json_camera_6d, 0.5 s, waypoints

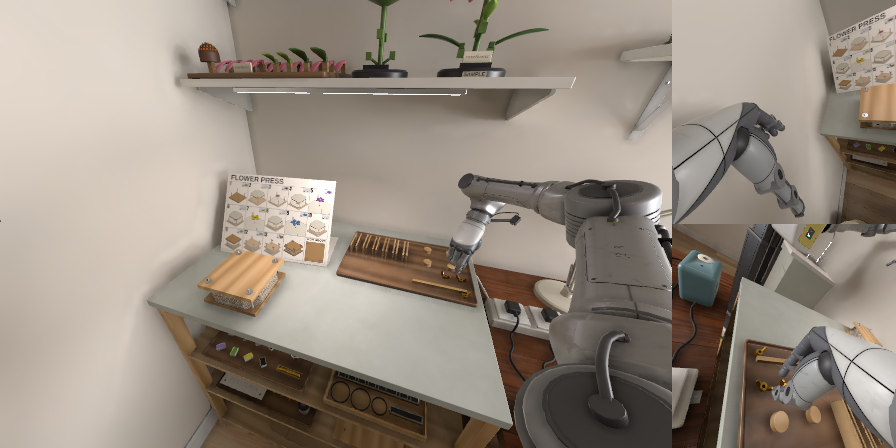R 393 136 752, 0 86 50, -75 33 -57, 7, tips 16 34 134, 17 67 135, 7 47 81, -11 44 72. L -516 20 318, 0 86 50, 45 45 -77, 104, tips 9 10 133, 25 -112 135, 6 -113 135, -11 -113 131. Base. Head -27 30. Camera 558, 0 -86 -51
{"right": {"position": [0.393, 0.136, 0.752], "rotation": [0.663, 0.378, -0.646, -0.749, 0.333, -0.573], "gripper": 0.007, "thumb": [0.016, 0.034, 0.134], "index": [0.017, 0.067, 0.135], "middle": [0.007, 0.047, 0.081], "ring": [-0.011, 0.044, 0.072]}, "left": {"position": [-0.516, 0.020, 0.318], "rotation": [0.893, -0.225, 0.389, 0.450, 0.451, -0.771], "gripper": 0.104, "thumb": [0.009, 0.010, 0.133], "index": [0.025, -0.112, 0.135], "middle": [0.006, -0.113, 0.135], "ring": [-0.011, -0.113, 0.131]}, "base": [0.000, 0.000, 0.000], "head": [-0.467, 0.528]}

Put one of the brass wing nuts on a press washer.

{"right": {"position": [0.390, 0.166, 0.771], "rotation": [0.737, 0.344, -0.583, -0.676, 0.369, -0.637], "gripper": 0.007, "thumb": [0.016, 0.033, 0.134], "index": [0.016, 0.067, 0.135], "middle": [0.007, 0.047, 0.081], "ring": [-0.011, 0.044, 0.072]}, "left": {"position": [-0.516, 0.020, 0.319], "rotation": [0.893, -0.225, 0.389, 0.450, 0.451, -0.771], "gripper": 0.104, "thumb": [0.009, 0.010, 0.133], "index": [0.025, -0.112, 0.135], "middle": [0.006, -0.113, 0.135], "ring": [-0.011, -0.113, 0.131]}, "base": [0.000, 0.000, 0.000], "head": [-0.467, 0.528]}
